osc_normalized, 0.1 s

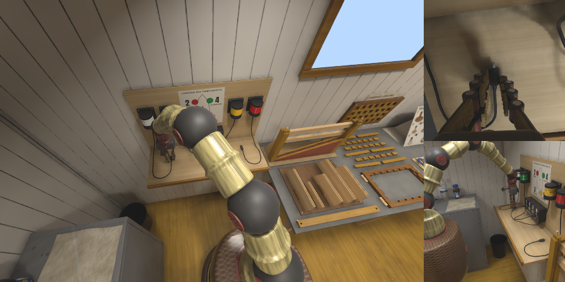R 645 313 38, 2 0 -100, -10 -100 0, 16. Camera 58 182 876, 62 -13 -78, -19 -98 1

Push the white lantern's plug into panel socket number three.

[-0.032, -0.004, 0.122, 0.000, 0.000, 0.000, 0.90]
